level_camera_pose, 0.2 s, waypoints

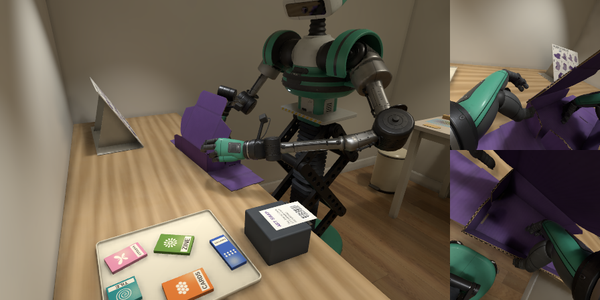R -13 439 1058, 29 94 17, -82 33 -46, 78, tips 19 12 125, 21 105 125, 4 105 125, -12 107 121, -28 103 103. L -37 374 872, -48 51 72, 88 33 35, 47, tips 15 -15 124, 23 -77 125, 6 -78 125, -10 -40 66, -22 -39 60. Base. Camera 475, 0 39 92, 100 -1 0
R497610514529594517418533454078t500500500i500500500m500500500r500500500l500500500 L491593468452551572588533535047t500500500i500500500m500500500r500500500l500500500 B500500500

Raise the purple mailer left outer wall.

R497612515531593518419536455081t500501500i500502499m501505500l500501499 L488594473452550572587533535037t500499500i500506500m500508500l501500500
